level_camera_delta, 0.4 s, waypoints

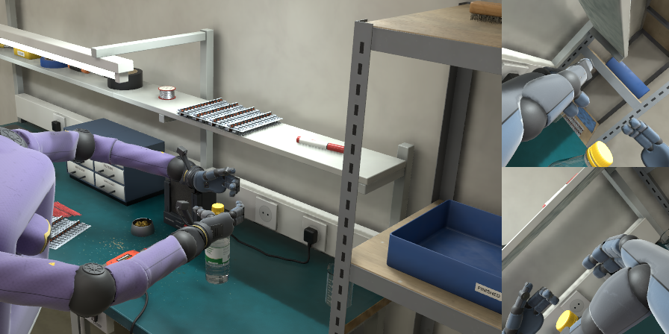R -61 691 1461, -14 7 99, 99 0 14, 83, tips 17 -11 104, 26 92 107, 7 92 107. L -68 704 1602, 11 5 -99, -99 -1 -11, 0, tips 59 -82 67, 26 -78 102, 7 -78 102. Camera 937, 1 37 93, 100 -3 0

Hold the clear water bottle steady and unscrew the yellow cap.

R500601500500500501500 L501500501500500500500t500500500i500500500m500500500
